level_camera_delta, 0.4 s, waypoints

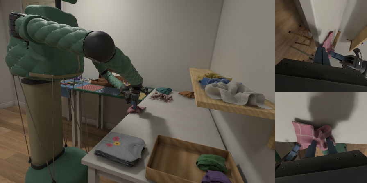R 13 394 1045, 1 99 14, -14 14 -98, 34. L 6 422 1164, 48 39 -78, 20 -92 -34, 2. Base. Camera 1213, 2 25 97, 100 -8 0

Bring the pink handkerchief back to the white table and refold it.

R502475481500493493500 L503478499509499506501 B500500500
